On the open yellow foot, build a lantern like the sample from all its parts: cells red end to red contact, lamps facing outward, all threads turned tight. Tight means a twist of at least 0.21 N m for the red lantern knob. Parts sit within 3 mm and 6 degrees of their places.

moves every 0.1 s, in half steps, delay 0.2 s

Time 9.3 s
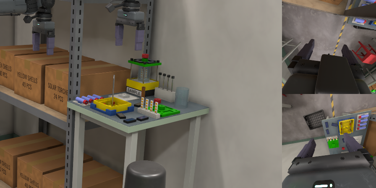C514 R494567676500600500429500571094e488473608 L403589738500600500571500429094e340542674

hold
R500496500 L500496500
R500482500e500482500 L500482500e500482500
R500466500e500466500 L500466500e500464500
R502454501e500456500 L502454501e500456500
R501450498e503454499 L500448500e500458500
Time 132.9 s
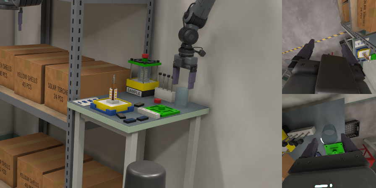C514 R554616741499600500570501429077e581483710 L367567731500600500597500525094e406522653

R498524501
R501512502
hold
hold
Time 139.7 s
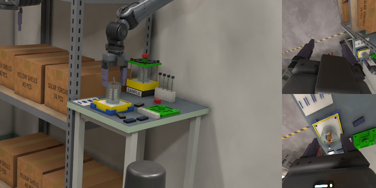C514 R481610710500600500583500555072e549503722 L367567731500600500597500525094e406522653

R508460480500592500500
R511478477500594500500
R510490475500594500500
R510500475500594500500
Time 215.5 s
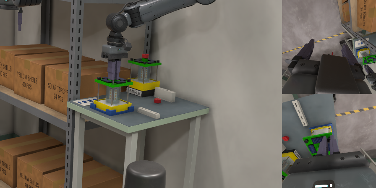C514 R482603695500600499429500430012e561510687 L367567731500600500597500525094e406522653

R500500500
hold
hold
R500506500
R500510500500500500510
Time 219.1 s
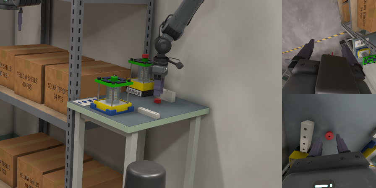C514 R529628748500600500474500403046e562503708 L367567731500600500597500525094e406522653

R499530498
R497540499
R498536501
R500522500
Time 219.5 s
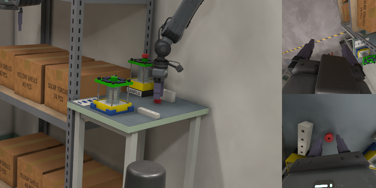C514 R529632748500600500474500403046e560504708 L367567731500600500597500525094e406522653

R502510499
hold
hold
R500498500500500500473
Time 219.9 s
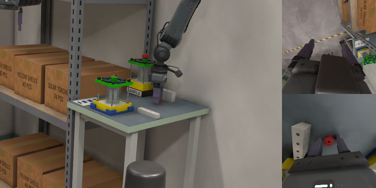C514 R529637748500600500474500403046e555507709 L367567731500600500597500525094e406522653

R500500500
hold
hold
hold
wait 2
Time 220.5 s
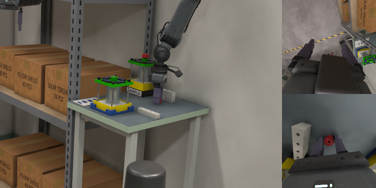C514 R529636748500600500474500403032e555507709 L367567731500600500597500525094e406522653

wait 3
R494470496500480500500
R487440491500460500500
R477426480500442500500
R461422465498426501500
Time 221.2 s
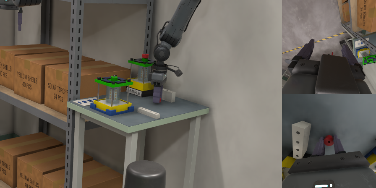C514 R528634748500600500480500402031e557505709 L367567731500600500597500525094e406522653

R449424458498418501500
R443428456500416500500
R440432453500414500500
R438438450500414500500e504480527
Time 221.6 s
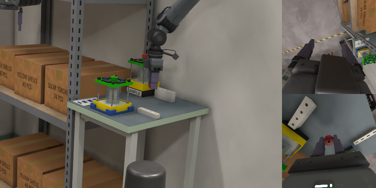C514 R520617741500600500532500405031e568496711 L367567731500600500597500525094e406522653

R435444449500414500500
R433448448500412500500
R433454448499412498500
R435462449499414498500
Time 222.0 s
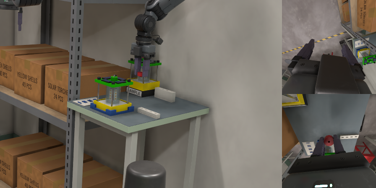C514 R506603730500600501584500445031e570492716 L367567731500600500597500525094e406522653

R436470451498414501500
R439480452498414501500
R446496457500414500500
R453512463500418500500
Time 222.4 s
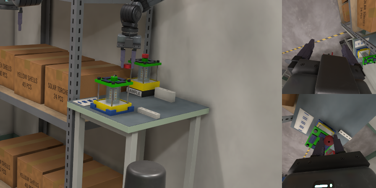C514 R492594719500600500600500510031e563494721 L367567731500600500597500525094e406522653

R470526475500436500500
R486532489500458500500
R496522497500480500500
R498508501
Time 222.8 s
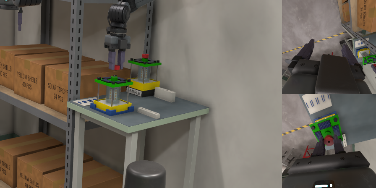C514 R482596711500600501577500564031e553498725 L367567731500600500597500525094e406522653

hold
hold
R500500500
R500504500
R500508500
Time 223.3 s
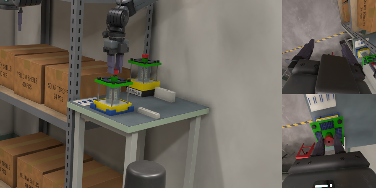C514 R481599710500600501571500571031e551499726 L367567731500600500597500525094e406522653

R499508498
R500506500
hold
hold
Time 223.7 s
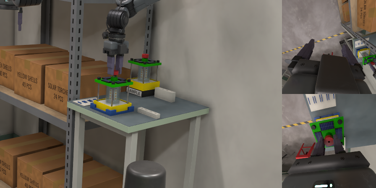C514 R481600710500600500571500571031e551499726 L367567731500600500597500525094e406522653

hold
R500502500
hold
R500502500
hold
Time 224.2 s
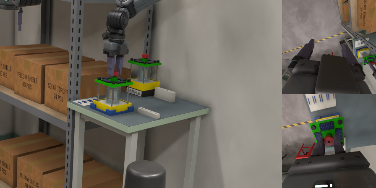C514 R481601710500600500571500571031e551499726 L367567731500600500597500525094e406522653

hold
R500502500500544500500
R500502500500590500500
R500502500500604500500
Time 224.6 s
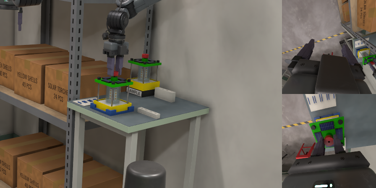C514 R481601710500600500574500567031e551499726 L367567731500600500597500525094e406522653

R500502500500606500500
R500502500500608500500
R500502500500608500500
R500502500500606500500
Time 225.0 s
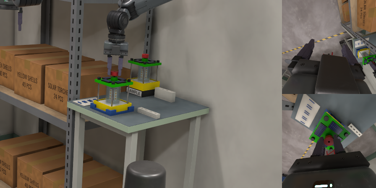C514 R481601710500600500600500495031e554504716 L367567731500600500597500525094e406522653

R500502500500606500500
R500502500500606500500
R500502500500606500500
R500502500500608500500
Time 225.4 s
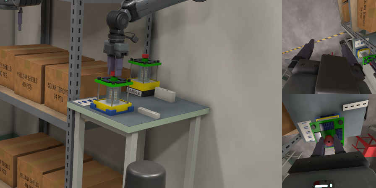C514 R481601710500600500565500424031e557508704 L367567731500600500597500525094e406522653

R498502501500608500500
R498502501500606500500
R498502501500606500500
R500502500500608500500
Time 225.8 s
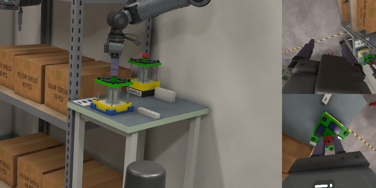C514 R481601710501600500490500401031e556512689 L367567731500600500597500525094e406522653

R500502500500608500500
R500502500500606500500
R498502501500606500500
R498502501500608500500e478502444
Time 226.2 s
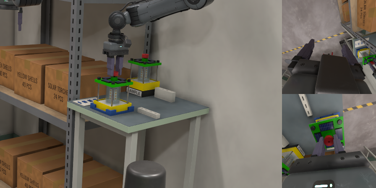C514 R481601710500600500421500439031e553514673 L367567731500600500597500525094e406522653

R500502500500606500500
R500502500500606500500
R500502500500608500500
R500502500500606500500
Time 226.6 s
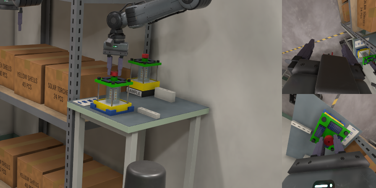C514 R481601710500600500401500516031e548514660 L367567731500600500597500525094e406522653

R498502501500606500500e468498466
R500502500500606500500
R500502500500606500500
R500502500500606500500
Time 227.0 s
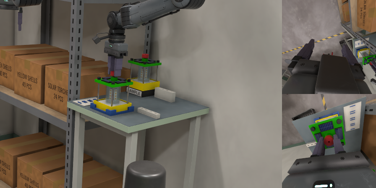C514 R481601710500600500444500583031e542514651 L367567731500600500597500525094e406522653

R500502500500606500500e450500471
R500502500500606500500
R500502500500606500500
R500502500500604500500e427494473
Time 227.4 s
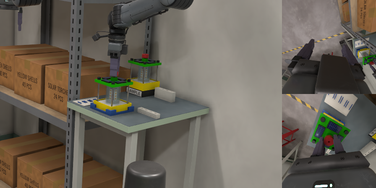C514 R481601710500600500522500598031e532514644 L367567731500600500597500525094e406522653

R500502500500598500500
R500502500500560500500
R500502500500520500500
hold
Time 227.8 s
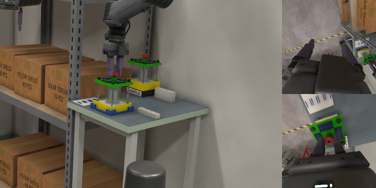C514 R481601710500600500582500557031e516513638 L367567731500600500597500525094e406522653

hold
R500502500500498500510
R500502500500498500507
hold
hold
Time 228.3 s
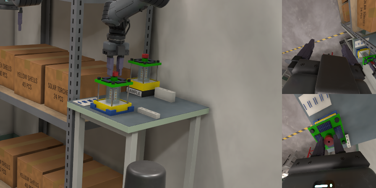C514 R481601710500600500584500554031e513512638 L367567731500600500597500525094e406522653

R498498501500474500500
R498498501500430500500e563508516
R501500502500400500500
R503500501500390500500
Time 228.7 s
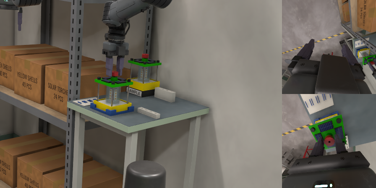C514 R481601710500600500575500566038e515513638 L367567731500600500597500525094e406522653

R498500501501390502500e565502524
R499500498501392502500
R500500500500392500500
R498500501498392501500
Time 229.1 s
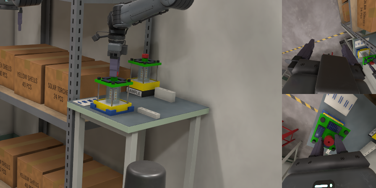C514 R481602710500600500501500600038e532514644 L367567731500600500597500525094e406522653

R498500501498392501500
R500500500498394501500e537498535
R500500500500394500500
R500500500500392500500
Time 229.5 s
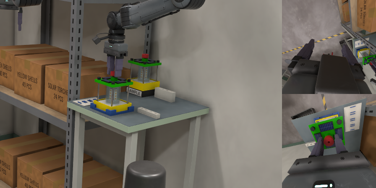C514 R481602710500600500426500567038e542514651 L367567731500600500597500525094e406522653

R499500498498392501500
R500500500498394501500
R500500500498394501500
R500500500498392501500
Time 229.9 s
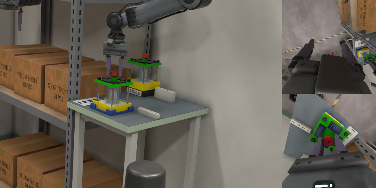C514 R481601710500600500400500490038e549514662 L367567731500600500597500525094e406522653

R498500501500392500500
R500500500500392500500
R500500500500392500500
R500500500498394501500
